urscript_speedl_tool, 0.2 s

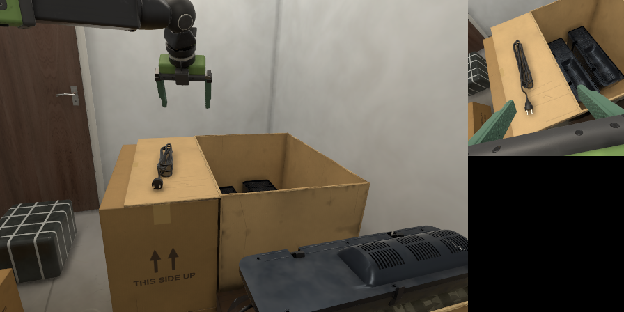R -132 130 816, -4 81 58, 100 0 7, 110. Camera 599, 1 33 94, 100 -4 0

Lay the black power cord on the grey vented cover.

speedl(in_tool([0.208, -0.057, 0.108, -0.02, 0.28, 0.00]), a=5)
rq_move(0)
